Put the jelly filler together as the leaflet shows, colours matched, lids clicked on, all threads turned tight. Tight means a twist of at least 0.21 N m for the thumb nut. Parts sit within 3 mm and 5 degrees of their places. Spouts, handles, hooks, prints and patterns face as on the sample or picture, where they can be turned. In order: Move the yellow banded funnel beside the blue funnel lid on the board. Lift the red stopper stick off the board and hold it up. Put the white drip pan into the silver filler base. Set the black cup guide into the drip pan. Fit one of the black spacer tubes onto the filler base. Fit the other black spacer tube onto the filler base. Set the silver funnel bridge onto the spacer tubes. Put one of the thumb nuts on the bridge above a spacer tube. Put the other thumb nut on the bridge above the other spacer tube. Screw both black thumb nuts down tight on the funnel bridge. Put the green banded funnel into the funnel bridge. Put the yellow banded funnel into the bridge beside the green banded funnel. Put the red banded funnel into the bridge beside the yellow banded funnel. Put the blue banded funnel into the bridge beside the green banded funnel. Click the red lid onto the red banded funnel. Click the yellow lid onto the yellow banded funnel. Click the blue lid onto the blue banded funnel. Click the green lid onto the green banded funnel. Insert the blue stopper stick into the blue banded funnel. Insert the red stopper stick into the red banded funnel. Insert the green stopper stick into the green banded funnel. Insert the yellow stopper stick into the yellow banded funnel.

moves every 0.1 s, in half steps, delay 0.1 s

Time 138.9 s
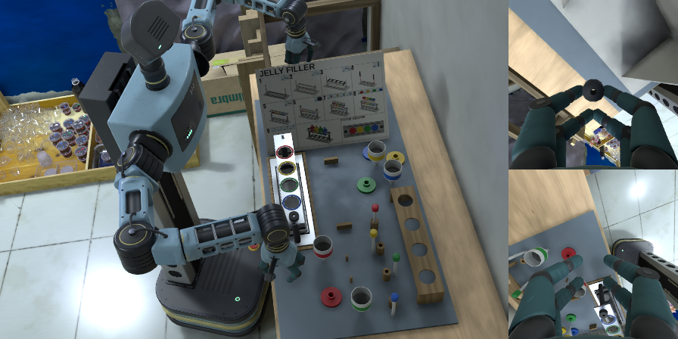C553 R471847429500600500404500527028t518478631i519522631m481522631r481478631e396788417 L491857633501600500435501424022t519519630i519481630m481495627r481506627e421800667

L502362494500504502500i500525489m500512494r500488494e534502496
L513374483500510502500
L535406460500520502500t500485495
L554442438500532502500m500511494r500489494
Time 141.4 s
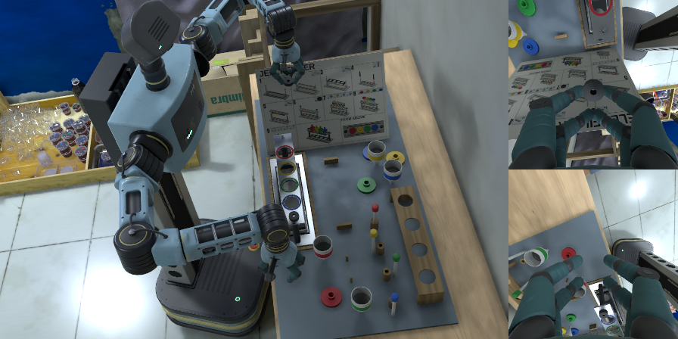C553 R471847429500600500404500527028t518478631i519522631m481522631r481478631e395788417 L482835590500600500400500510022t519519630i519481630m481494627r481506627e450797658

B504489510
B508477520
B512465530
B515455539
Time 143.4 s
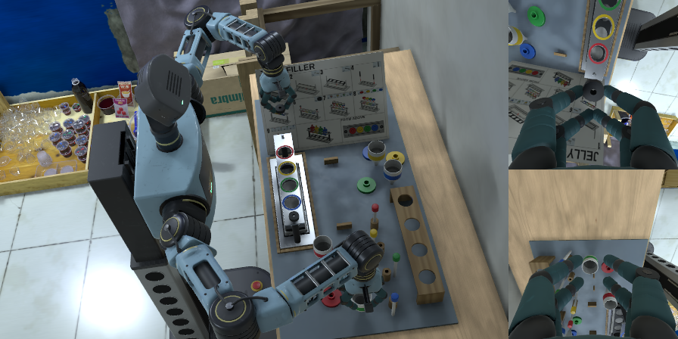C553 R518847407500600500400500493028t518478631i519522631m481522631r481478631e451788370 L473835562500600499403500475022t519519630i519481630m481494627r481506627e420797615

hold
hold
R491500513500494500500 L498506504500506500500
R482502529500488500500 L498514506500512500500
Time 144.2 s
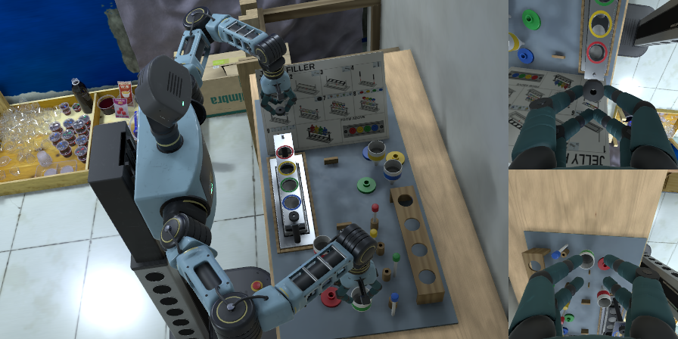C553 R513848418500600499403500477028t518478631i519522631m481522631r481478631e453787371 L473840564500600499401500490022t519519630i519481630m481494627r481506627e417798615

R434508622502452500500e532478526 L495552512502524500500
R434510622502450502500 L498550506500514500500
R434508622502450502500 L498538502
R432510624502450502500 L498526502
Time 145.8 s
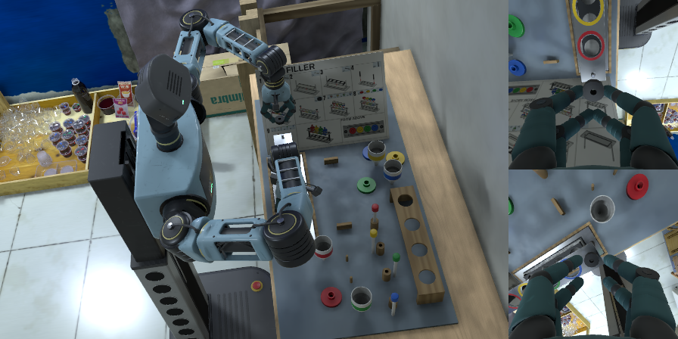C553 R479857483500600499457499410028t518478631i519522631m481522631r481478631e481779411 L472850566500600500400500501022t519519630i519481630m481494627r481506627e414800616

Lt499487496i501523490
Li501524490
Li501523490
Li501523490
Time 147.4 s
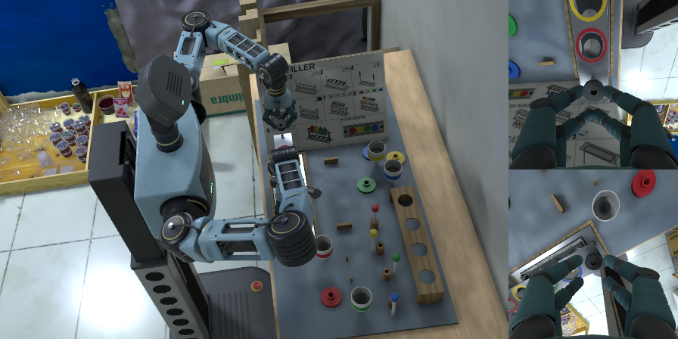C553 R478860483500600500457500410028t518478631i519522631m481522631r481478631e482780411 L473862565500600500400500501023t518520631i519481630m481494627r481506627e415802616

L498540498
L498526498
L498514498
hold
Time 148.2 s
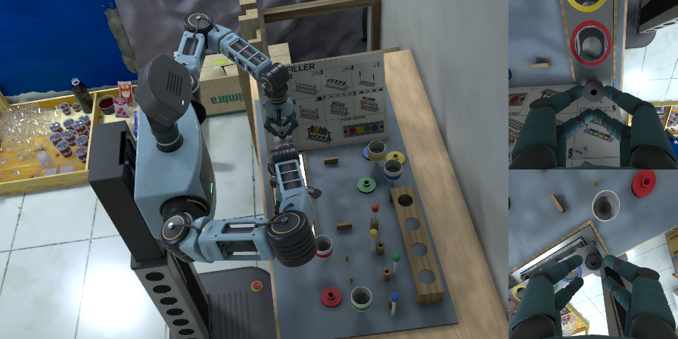C553 R478860483500600500457500410028t518478631i519522631m481522631r481478631e482780411 L473866565500600499400500501023t518520631i519481630m481494627r481506627e416802615

hold
L498502498
L498506498500500502500
L498508498
L498508498
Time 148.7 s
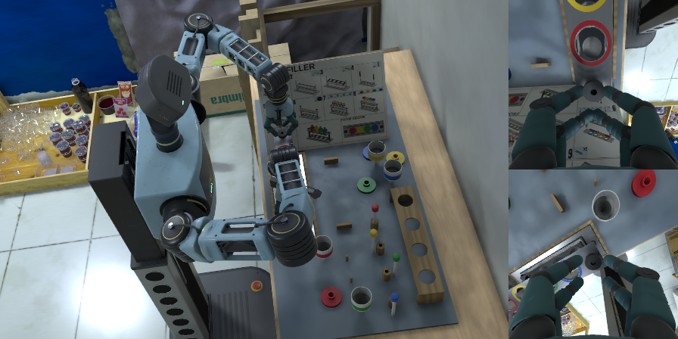C553 R478860483500600500457500410028t518478631i519522631m481522631r481478631e482780411 L473867565499600499400499501023t518520631i519481630m481494627r481506627e416803615

Lt501487496
L498502498
hold
hold
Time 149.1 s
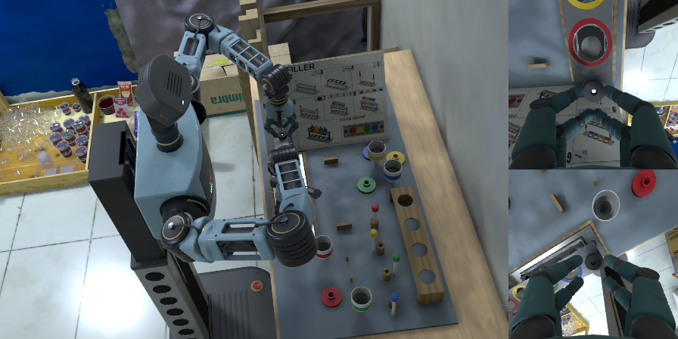C553 R478860483500600500457500410028t518478631i519522631m481522631r481478631e482780411 L472868565499600499400499501023t519520631i519481630m481494627r481506627e416803615

hold
Lt500490497i500515494m500506497r500494497
Lt500497499i500505498m500502499r500498499
Lt500501500i500499500m500499500r500501500
Lt500503500i500497500m500497500r500503500
Lt500505500i500495500m500495500r500505500
Lt500508500i500491500m500485502r500515502
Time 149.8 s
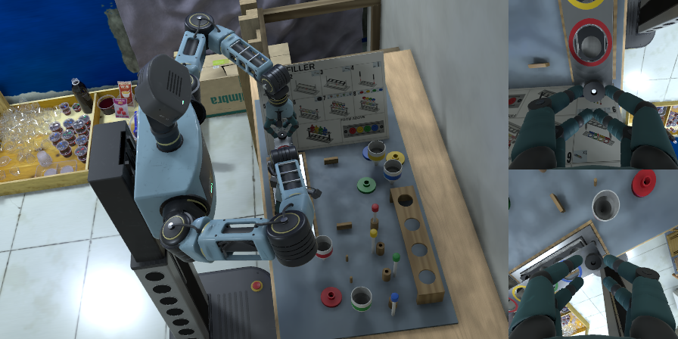C553 R478860483500600500457500410028t518478631i519522631m481522631r481478631e482780411 L473868565499600499400499501032t519525631i519477630m481490627r481510627e416803615

Lt500506500i500495500m500484503r500516503
Lt500501500m500486503r500513503
R498500498 Lr500508502
R498508498 L497498490m500495501
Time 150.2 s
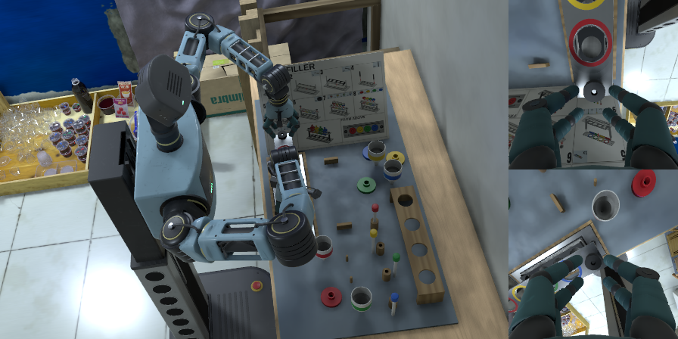C553 R478860483500600500457500410028t518478631i519522631m481522631r481478631e482780411 L473868565499600499400499501039t519528631i519473631m481476630r481524631e416803615

R498518498 L497498480
R498526498 L496498472502500498500r500502500
R498530496 L496498472
R498532496502500500500 L497498478
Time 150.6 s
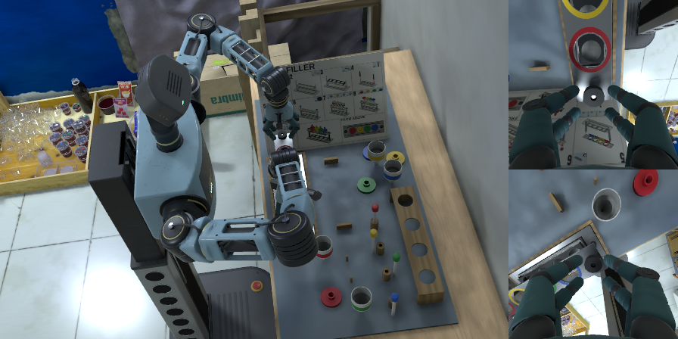C553 R478864483500600500457500410028t518478631i519522631m481522631r481478631e482782412 L472868562499600500400499501038t519527631i519473631m481473631r481527631e419803615

R498530498502492500500t500504500i500496500m500495500r500505500 L497498486500494498500t500494500i500505500m500505500r500494500
R498522498502456500500e504510504 L498498494500458500500t500497500i500502500m500502500r500497500
R498512498500416500500t500504500i500496500m500495500e502504502 L498500498500414500500t500492498i500513497m500513497r500487497
R498504498500382500500t500501500i500499500m500498500r500501500 L498500498500380500500t500495500i500504500m500504500r500495500
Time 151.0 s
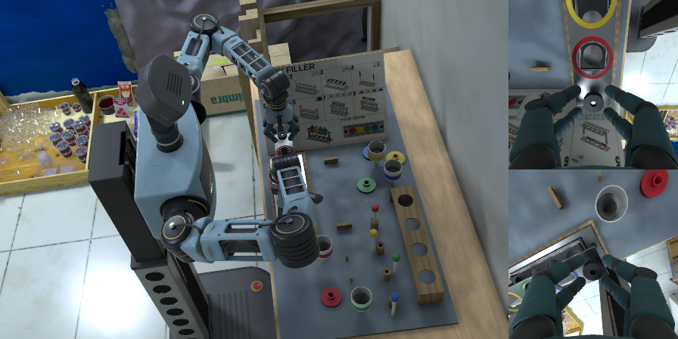C553 R478868483499600500483500402020t518482631i519518631m481518631r481482631e483783412 L472868561500600500403500475025t519521630i519480630m481480630r481519630e420803615

R498500498500366500500t500506498i500491497m500491497r500509497 L498500498500364500500i500503501m500503501
R498500498500360500500t500501500i500498500m500499500r500502500 L496498498500358500500t500497501i500501501m500501501r500498501
R498500498502358500500t500505499i500493498m500492498r500508498 L498498498500356500500t500497501i500502501m500503501
R498500498502358500500t500498501i500503501m500502501r500498501e500504498 L498498498500356500500t500497499i500504499m500504499r500496499
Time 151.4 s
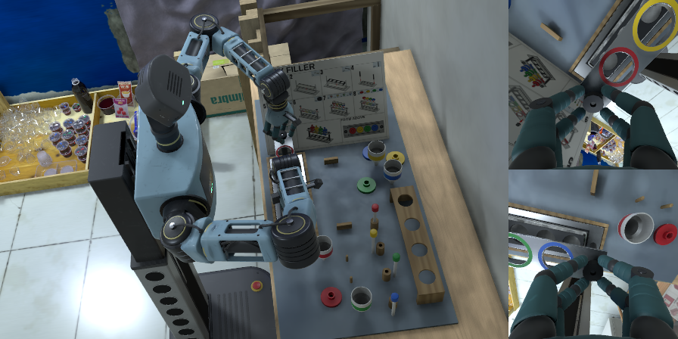C553 R478868483499600500555500416011t518486630i519513629m481512630r481488630e483785412 L472868561500600500448500415019t519517631i519482631m481482631r481517631e420804615

R498498498500358500500t500499501i500502501 L498498498500354500500t500489496i500516494m500517494r500484494e504496500
R498498498500358500500m500504501 L498498500500354500500t500496499i500504499m500505499r500496499
R498498498500358500500 L498498500500354500500t500493498i500510497m500510497r500490497
R498500498500358500500 L498498498500356500500t500506502i500493503m500494502r500507503
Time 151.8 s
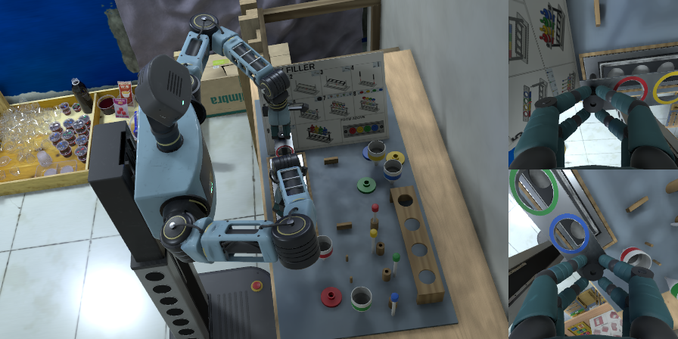C553 R478868483499600499598500479015t518484631i519516631m481515631r481485631e483785412 L472868561500600499524500403004t519511629i519491628m481490629r481508628e419804615

R498500498502358500500 L498498496500356500500t500506502i500493503m500493502r500509503
R498500498500356500500 L498498496500354500500t499507502i500490504r500513504
R498500498500356500500e500502500 L498500498500354500500t500502501i500489504m500497501r500514504
R498500498500356500500 L500498498500354500500r500515504
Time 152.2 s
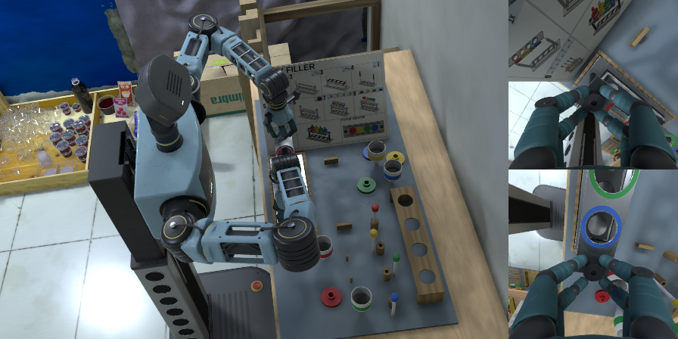C553 R478868483500600499584500554016t518484631i519516631m481516631r481485631e483787412 L472868561500600499586499449019t519517631i519482632m481483631r481518632e419804615

R500500498500358500500 L500500498500354502500t500499500i500499500m500501500r500503501e504496502
R498498498500358500500 L498498498500354502500i500502499r500497499
R498498498500364500500 L498498498500354500500r500495499
R498500498500400500500 L498500498502356500500
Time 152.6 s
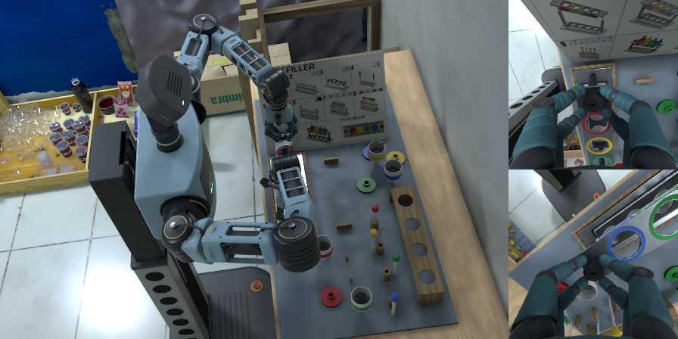C553 R478868483500600499524500597016t518484631i519516631m481516631r481485631e484787411 L472868561500600499597500526018t519516631i519483631m481484631r481518632e419803615

L498500498500356500500
R498500498500476500500 L498500498500356500500i500501500
L498498498500354500500
L498498498500354500500
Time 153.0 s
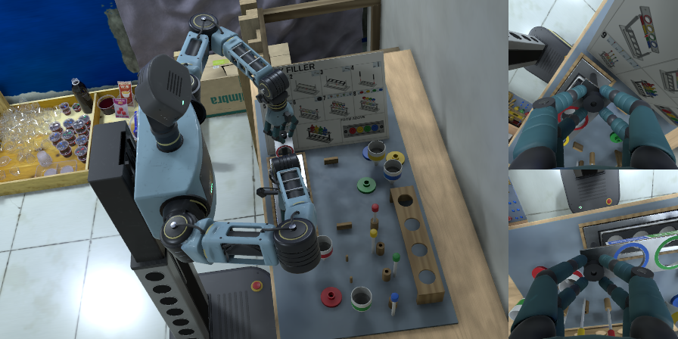C553 R478868483500600499508501600016t518484631i519516631m481516631r481485631e484788411 L472868561501600500550500587017t519516631i519484631m481484631r481516631e419804615

Rt500505500i500496501m500496501r500504501 L498498498500354500500t500494500i500505500m500505500r500494500
L498498498500354500500
R498498500500504500500t500505500i500496500m500495500r500504500 L498498498500366500500t500494500i500505500m500505500r500494500
R498498500500522500500t500503499i500496499m500496499r500504499 L498500498500422500500t500497499i500504499m500504499r500496499
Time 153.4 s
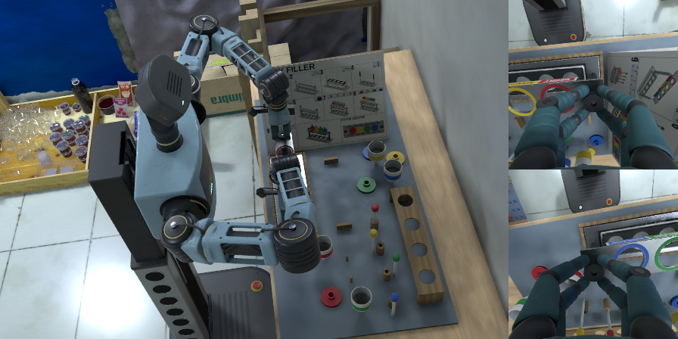C553 R478868483500600499508501600008t518489631i519513631m481512632r481488631e484788411 L472868561500600500484500599008t519512632i519488631m481488631r481511631e419804615

R498498498500548500500t500507497i500489495m500488495r500511495 L498500498500488500500t500491496i500513495m500513495r500487495
R498500498500582500500t500511495i500483492m500483492r500517492 L498498498500558500500t500488495i500516493m500517493r500484493
R498498498500612498500e500494502 L498498498500604500500t500493497i500510496m500510496r500490495
R498498498500632498500i500487494r500514494 L496498498500630500500t500495498i500507497m500507497r500492496
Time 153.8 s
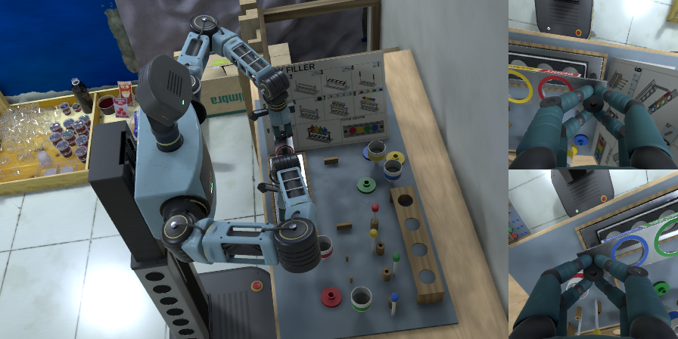C553 R478868483500600499543501590001t519491630i519509630m481509630r481491630e484788412 L472868561500600500495500600000t519507630i519493630m481493630r481507630e419804615

R498498498500642498500r500513494 L496498498500642500500t500497499i500506498m500505498r500493497
R498498498502646500500e498492500 L498498498500644500500i500505498m500504498r500494498
R498498498502646500500t500508497m500487494 L498498498500646500500t500498499i500504498r500495498e504494500
R498498498502646500500r500512494 L498498498500646500500t500498499i500503499m500502499r500496498
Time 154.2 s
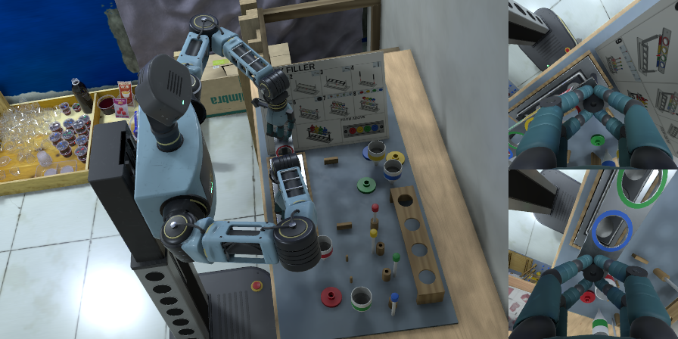C553 R478868483500600500597501524001t519492630i519509630m481509630r481492630e484786412 L472868561500600500573500568000t519508630i519492630m481492630r481508631e419804615

R498498498500646500500t500507497i500488495m500488494 L498498498500648498500t500499500i500502500m500501500r500497499
R498498498500648500500i500489495r500511495 L498498498500648498500i500501500r500498499
R498498498500648500500i500490495m500489495 L498498498500648498500
R498498498500646500500t499506497r500510495e498494502 L498498498500646500500t499499499m500501499r500498499
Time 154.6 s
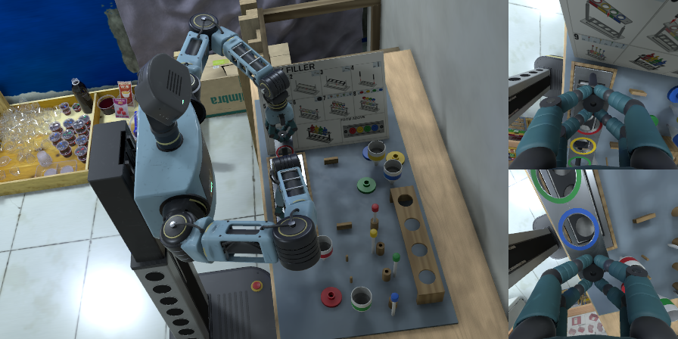C553 R478868483499600500590501456001t519492630i519509630m481509630r481491630e484786412 L472868561500600499600500504002t519508631i519491631m481492631r481509631e419804615

R498498498500646500500m500490495 L498498498502646500500t499500500m500501500r500499500
R498498498500646500500i500490496 L498498498500646500500i500501500
R498498498500648500500t500507497i500489495m500488495r500511495 L498498498500646498500e504496500
R498498498500648500500t500508496i500487494m500486493r500513494 L498498498500648498500m500501500
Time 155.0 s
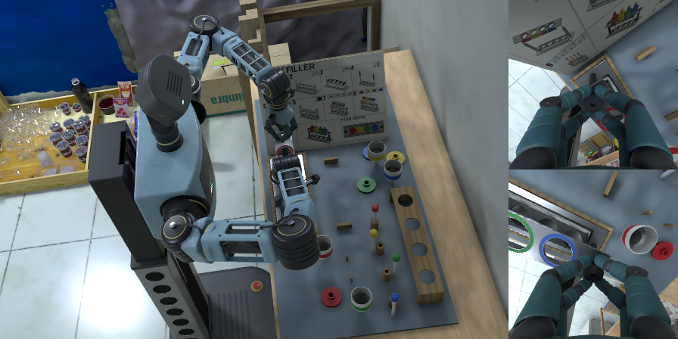C553 R478868483499600500531501405001t519491630i519509630m481509630r481491630e483785412 L472868561499600500573500432002t519509631i519490631m481491631r481509631e419804615

R498498498500648500500e498488504 L496498498500648498500
R498498498500646500500 L496500498500648500500
R498498498500646500500t499508496i500486493m500486493r500514493 L498500498500646500500
R498498498500646500500t499509496m500485493r500515493 L498500498500646500500r500499500
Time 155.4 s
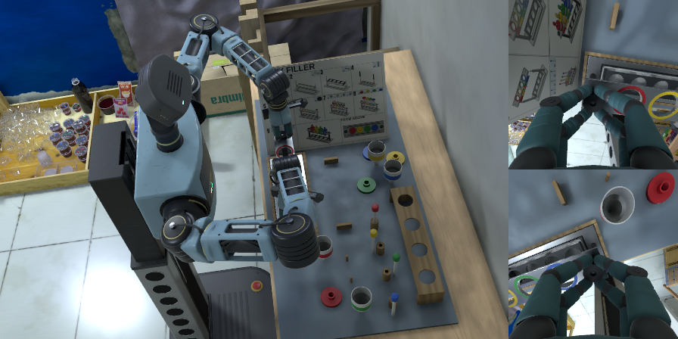C553 R478868483500600501454500411000t519492630i519509630m481509630r481492630e483784412 L472868561500600500501500400003t519509631i519490631m481491631r481509631e419804615

R498498498500646500500i500485492m500484492r500515492e498488506 L498498498500646500500
R498498498500648500500 L498498498500646500500
R498498498500648500500 L498500498500648500500
R498496498500648500500 L498500498500648500500e504494502
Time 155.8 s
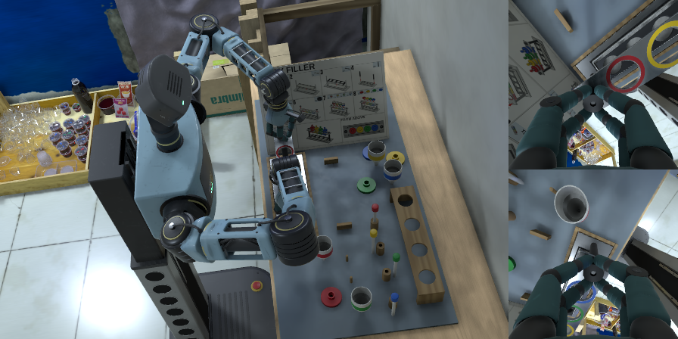C553 R478868483500600501402500481000t519492629i519508629m481509630r481492630e483782413 L472868561500600500423500437002t519509631i519490631m481491631r481509631e420804615

R498496498500646500500 L498500498500648500500
R498496498500646500500 L498498498500646500500
R498498498500646500500i500485493e497486508 L498498498500646500500
R498498498500646500500t500505498i500490496m500489495r500510496 L498500498500646500500t500502500i500499500m500498500r500501500
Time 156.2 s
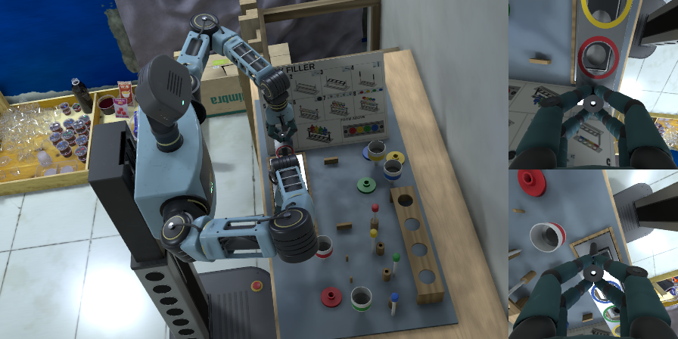C553 R478868483501600500413501549000t519492629i519508629m481509630r481492630e482781414 L472868561500600500400500501002t519509631i519491631m481491631r481509631e420803615

R498496498500640500500t500498500i500500499m500499499r500500499 L498500498500640500500t500505500i500496500m500495500r500505500
R498496498500604500500t500493501i500507501m500506501r500493501 L496500498500602500500t500507500i500494500m500493500r500507500
Rt499492501i500508501m500507501r500492501 L496498498500560500500i500494500m500493500
Rt499493501i500507501m500507500r500492501 L498498498m500494500
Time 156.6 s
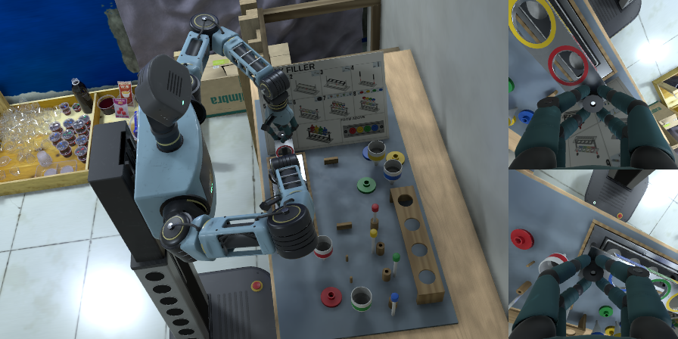C553 R478868483501600499459501591014t519485631i519514631m481514631r481486631e482779415 L472868561500600500420500560015t519516631i519485631m481485631r481515632e420804615

Rt500497501i500504501m500504501r500496501 Lm500495500
Ri500501500m500501500r500499500 Lm500499500
R498500498t500501500
R498500498500492500500r500501500 L498498498500492500500
R498500498500454500500 L498498498500454500500m500501500
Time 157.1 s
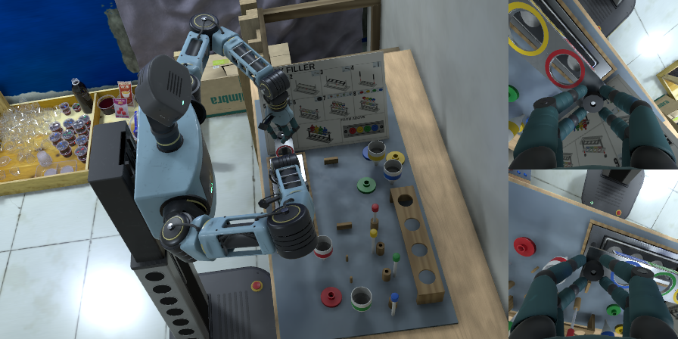C553 R478868483501600499460501592017t519484631i519516631m481517631r481483631e482779415 L472868561500600500421500562016t519516631i519484631m481483631r481516632e420804615

R498500498500410500500 L498498498500410500500
R498500498500376500500 L498498498500374500500
R498500498500358500500e502508494 L498500498500358500500
R498500498500352500500 L498500498500350500500
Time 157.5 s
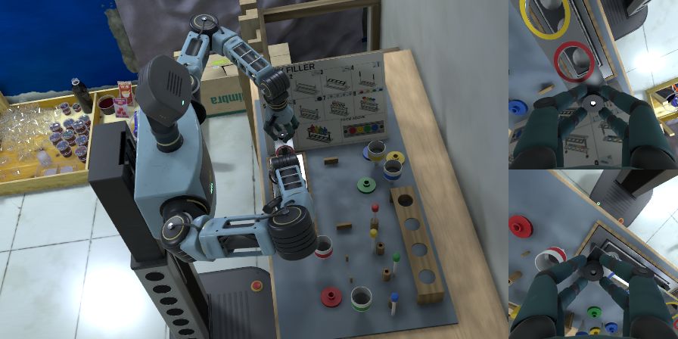C553 R478868483500600500417500556017t518484631i519516631m481517631r481484631e482780414 L472868561499600500400500510016t519516631i519484631m481484631r481516632e420804615

R498498498500348500500 L498500498500348500500
R498498498500348500500 L498498498500348500500
R498500498500348500500 L498498498500348500500
R498500498500348500500e500506496 L498498498500348500500
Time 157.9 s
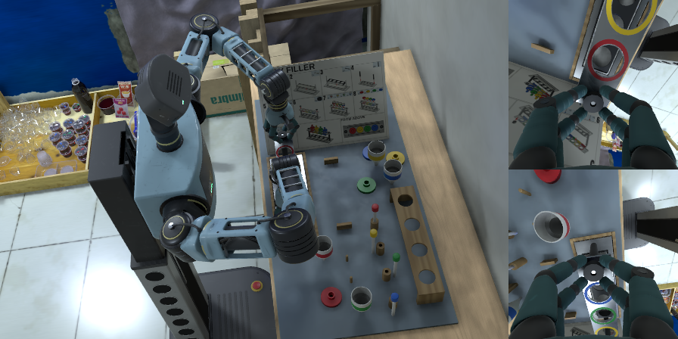C553 R478868483500600500401500487017t518484631i519516631m481517631r481484631e483782413 L472868561499600500419499442016t519516631i519484631m481484631r481516632e419804615

R498500498500348500500 L498498498502348500500e504496502
R498498498500348500500 L498498498502348500500
R498498498500348500500 L498498498500348500500
R498500498500348500500 L498498498500348500500
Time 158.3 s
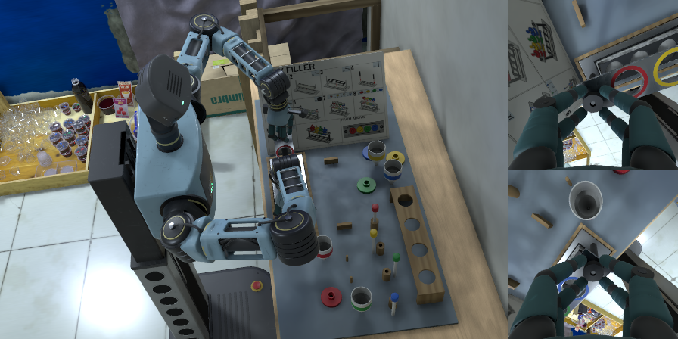C553 R478868483500600500451500413017t518484631i519516631m481517631r481484631e483783413 L472868561500600500499500400016t519516631i519484631m481484631r481516632e420804615

R498500498502348500500 L496500498500348500500
R498500498502348500500 L498498498500348500500
R498498498502348500500e500506498 L498498498500348500500
R498500498500348500500 L498498498500348500500
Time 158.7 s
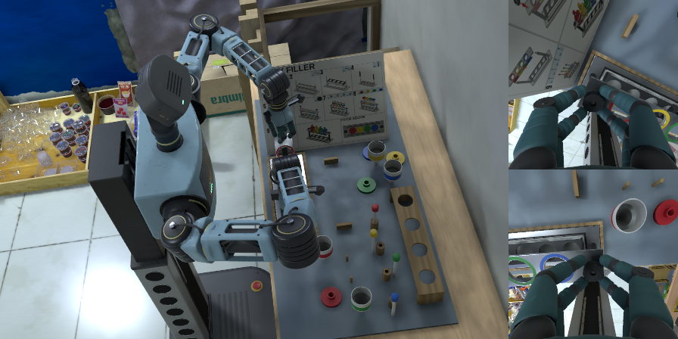C553 R478868483499600500521500402017t518484631i519516631m481517631r481484631e483785412 L472868561500600499565500424016t519516631i519484631m481484631r481516632e419804615

R498500498500350500500 L498500498500348500500
R498500498500350500500 L498500498500348500500
R498498498500348500500 L498500498500348500500
R498498498500348500500e500502500 L498498498500348502500
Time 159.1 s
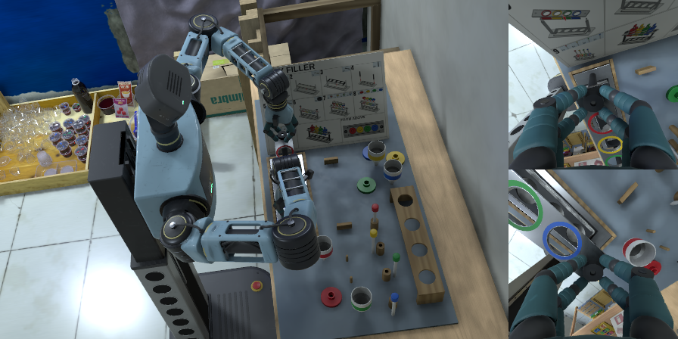C553 R478868483499600499586500449017t518484631i519516631m481517631r481484631e483786412 L472868561500600499600500497016t519516631i519484631m481484631r481516632e419804615

R498498498500348500500 L498498498500348500500e506496500
R498500498500348500500 L498498498500348500500
R498500498500348500500 L498498498500348500500
R498500498500348500500 L498500498500348502500
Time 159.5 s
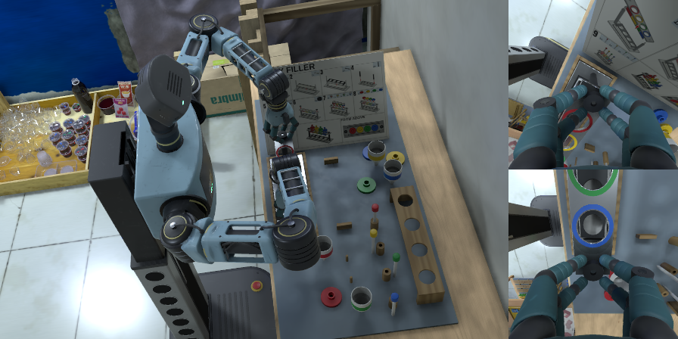C553 R478868483500600499592500539017t518484631i519516631m481517631r481484631e484786412 L472868561501600500562500578016t519516631i519484631m481484631r481516632e419804615

R498500498500348500500t500505500i500496500m500495500r500505500 L498498498500348502500t500495500i500505500m500504500r500494499
R498500498500348500500e500504498 L498498498500348500500
R498500498500360500500t500505500i500496500m500495500r500505500 L498498498500360500500t500495500i500505500m500504500r500494500
R498498498500416500500t501500500i500496500m500496500r500503500 L498500498500416500500t500497500i500504500m500504500r500497500
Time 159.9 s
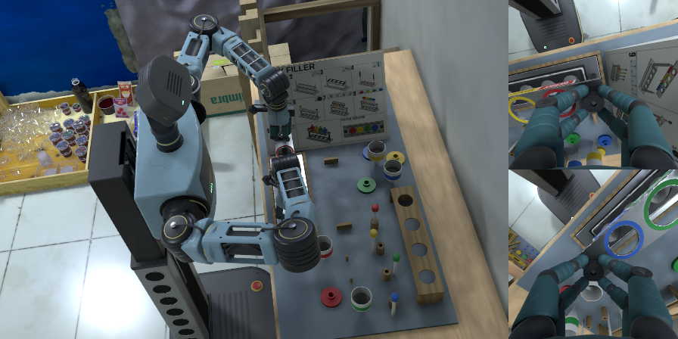C553 R478868483500600499544501590009t518488631i519513631m481513631r481488631e484787412 L472868561500600500495500600009t519513631i519488631m481487631r481512631e419804615

R498498498500486500500t500504498i500495498m500494497r500506497 L498498498500486500500t500493497i500511495m500510496r500490496
R498498498500556500500t500511495i500485493m500484492r500516492 L498500498500556500500t500486493i500520489m500520490r500480489
R498500498500604500500i500484492m500483491r500517491e500494500 L498498498500604500500i500519489m500520489r500480489
R498498498502630500500t500510495m500484492 L498498498500630500500t500494497i500510495m500511495r500489494
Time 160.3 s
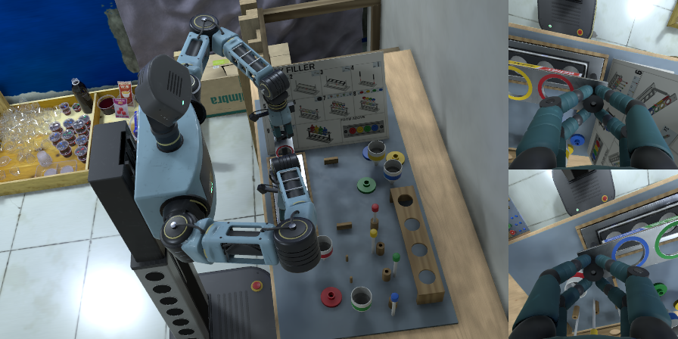C553 R478868483500600499544501590000t519493629i519508629m481507629r481494629e484788412 L472869561500600500495500600000t519507629i519494629m481493629r481507629e419804615

R498498498502642500500t500510495i500485492m500484492r500516492 L498496498500640500500t500493497i500511494m500511495r500488494
R498496498500644500500t499510495i500484491m500483491r500517491 L498496498500644498500t500492497i500513494m500512494r500486493e502492502
R498496498500646500500t499510495 L498496498500646498500t500491496i500515492m500514493r500484492
R498496498500646500500i500484492 L498496498500646498500i500515493r500485492
